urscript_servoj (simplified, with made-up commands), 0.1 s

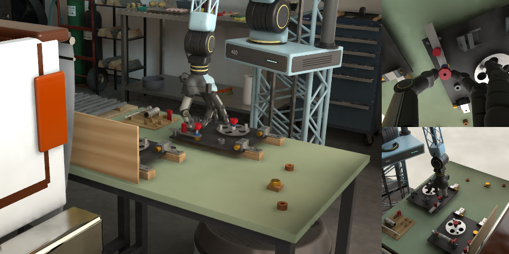R joints -13 34 4 132 -10 14 -150, 504 133 85, -1 -1 -100, -100 6 1, 24, tips 0 -26 175, 30 98 175, 0 21 178, -30 100 174. Torso joints 571. Base. Camera 1646 1549 674, -59 -75 -32, -79 61 2
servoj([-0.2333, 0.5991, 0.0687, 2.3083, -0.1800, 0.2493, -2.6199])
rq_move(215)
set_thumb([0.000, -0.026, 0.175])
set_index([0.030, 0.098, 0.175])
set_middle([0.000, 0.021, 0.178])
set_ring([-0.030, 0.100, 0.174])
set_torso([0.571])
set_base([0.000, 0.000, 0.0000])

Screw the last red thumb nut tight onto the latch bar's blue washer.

servoj([-0.2385, 0.6123, 0.0641, 2.3073, -0.1839, 0.2362, -2.6138])
rq_move(240)
set_thumb([0.000, -0.014, 0.172])
set_index([0.030, 0.098, 0.176])
set_middle([0.000, 0.003, 0.171])
set_ring([-0.030, 0.100, 0.175])
